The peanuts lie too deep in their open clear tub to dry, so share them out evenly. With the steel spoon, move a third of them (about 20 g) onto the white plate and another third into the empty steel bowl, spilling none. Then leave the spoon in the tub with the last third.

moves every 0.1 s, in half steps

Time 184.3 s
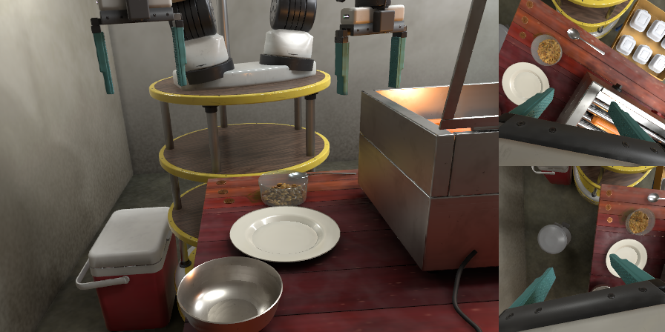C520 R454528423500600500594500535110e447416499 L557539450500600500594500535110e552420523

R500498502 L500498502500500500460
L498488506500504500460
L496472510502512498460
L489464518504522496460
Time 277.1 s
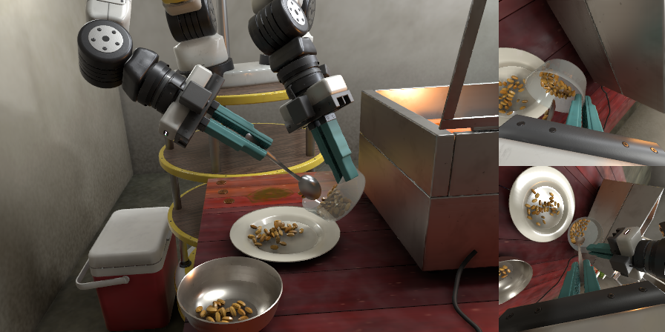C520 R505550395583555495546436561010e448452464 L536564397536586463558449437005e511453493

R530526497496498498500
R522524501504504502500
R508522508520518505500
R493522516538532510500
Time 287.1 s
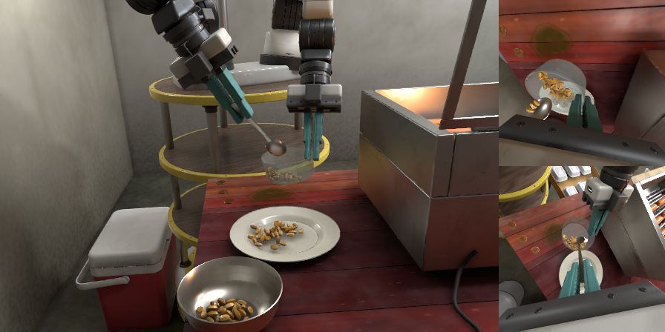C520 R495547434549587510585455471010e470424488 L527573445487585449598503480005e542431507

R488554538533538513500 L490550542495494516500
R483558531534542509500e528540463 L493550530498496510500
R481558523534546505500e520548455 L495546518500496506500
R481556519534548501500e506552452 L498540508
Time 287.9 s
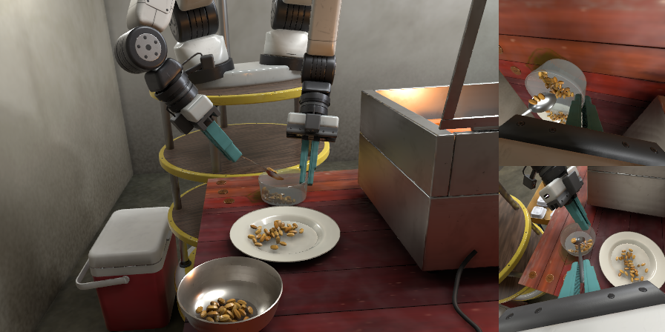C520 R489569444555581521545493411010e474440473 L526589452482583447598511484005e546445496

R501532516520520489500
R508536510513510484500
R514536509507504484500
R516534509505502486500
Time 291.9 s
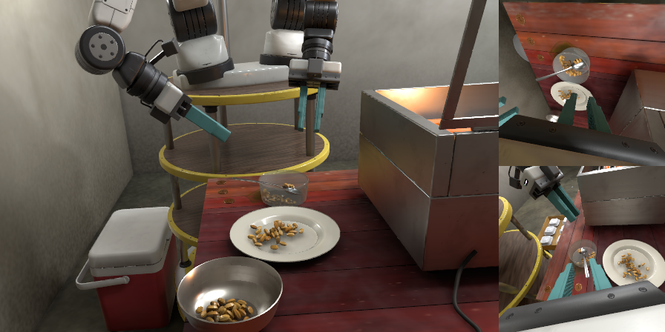C520 R484556444571566527535500406032e463440471 L528561459482582446598511484022e549421521

hold
hold
hold
hold
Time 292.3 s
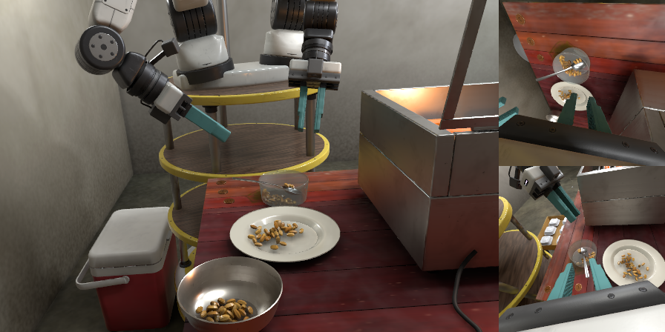C520 R484556444571566527535500406032e463440471 L528561459482582446598511484022e549421521

done
